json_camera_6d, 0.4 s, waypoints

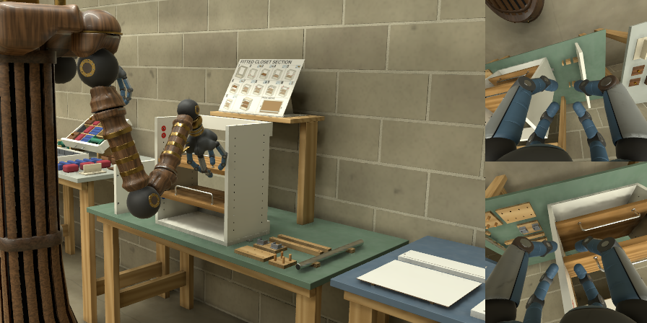R -126 23 2214, 26 75 60, 9 -64 76, 55, tips 0 -37 179, 37 0 179, 0 37 179, -37 0 179. L -582 -278 2609, 15 95 27, -96 8 26, 50, tips 0 35 178, 35 0 179, 0 -35 178, -35 0 178. Base. Camera 726, 2 -99 -16
{"right": {"position": [-0.126, 0.023, 2.214], "rotation": [-0.962, 0.145, 0.233, 0.087, -0.642, 0.762], "gripper": 0.055, "thumb": [0.000, -0.037, 0.179], "index": [0.037, 0.000, 0.179], "middle": [0.000, 0.037, 0.179], "ring": [-0.037, 0.000, 0.179]}, "left": {"position": [-0.582, -0.278, 2.609], "rotation": [-0.222, 0.296, -0.929, -0.963, 0.083, 0.257], "gripper": 0.050, "thumb": [0.000, 0.035, 0.178], "index": [0.035, 0.000, 0.179], "middle": [0.000, -0.035, 0.178], "ring": [-0.035, 0.000, 0.178]}, "base": [0.000, 0.000, 0.000]}

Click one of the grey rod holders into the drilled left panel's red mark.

{"right": {"position": [-0.050, 0.120, 2.159], "rotation": [-0.928, -0.018, 0.373, 0.338, -0.464, 0.819], "gripper": 0.055, "thumb": [0.000, -0.037, 0.179], "index": [0.037, 0.000, 0.179], "middle": [0.000, 0.038, 0.179], "ring": [-0.037, 0.000, 0.179]}, "left": {"position": [-0.582, -0.277, 2.610], "rotation": [-0.222, 0.296, -0.929, -0.963, 0.082, 0.256], "gripper": 0.050, "thumb": [0.000, 0.035, 0.178], "index": [0.035, 0.000, 0.179], "middle": [0.000, -0.035, 0.178], "ring": [-0.034, 0.001, 0.178]}, "base": [0.000, 0.000, 0.000]}
